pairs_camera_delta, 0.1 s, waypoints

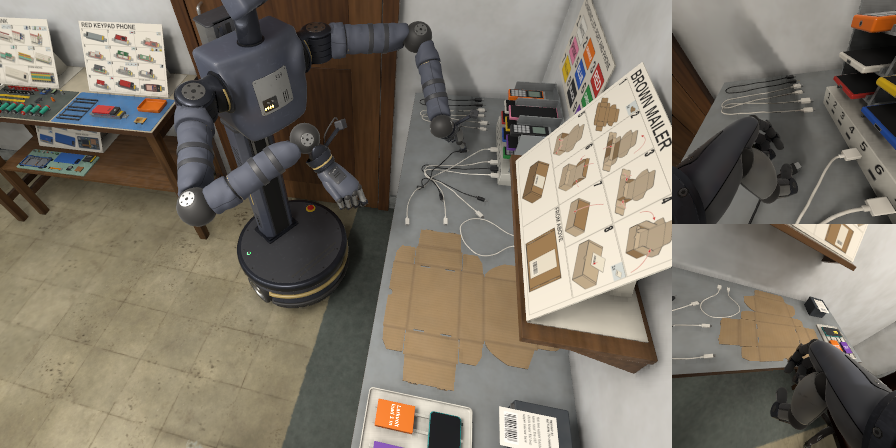R 44 -61 1104, 19 52 83, 69 53 -49, 13, tips 17 28 106, 17 67 108, 6 43 74, -10 40 66, -22 39 60. L 466 -294 1485, 57 54 62, -3 77 -64, 13, tips 17 -27 107, 17 -66 108, 7 -44 74, -10 -40 66, -22 -40 59. Base. Camera 1804, -6 -63 -77

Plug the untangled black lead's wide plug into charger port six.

R: position x=+0 y=+0 z=+1 rotation rx=+0.2 ry=-0.3 rz=-0.3 grip=+1 thumb thumb_x=+0 thumb_y=-1 thumb_z=+0 index index_x=+0 index_y=+1 index_z=-1 middle middle_x=+0 middle_y=+0 middle_z=-1 ring ring_x=+0 ring_y=+0 ring_z=+0 little little_x=+0 little_y=+0 little_z=+0 | L: position x=-3 y=+18 z=+9 rotation rx=-0.1 ry=-4.3 rz=-4.9 thumb thumb_x=+0 thumb_y=+0 thumb_z=+0 index index_x=+0 index_y=+0 index_z=+0 middle middle_x=+0 middle_y=+0 middle_z=+0 ring ring_x=+0 ring_y=-1 ring_z=-2 little little_x=+0 little_y=+0 little_z=+0 | base forward=+0 left=+0 turn_left=-0.1
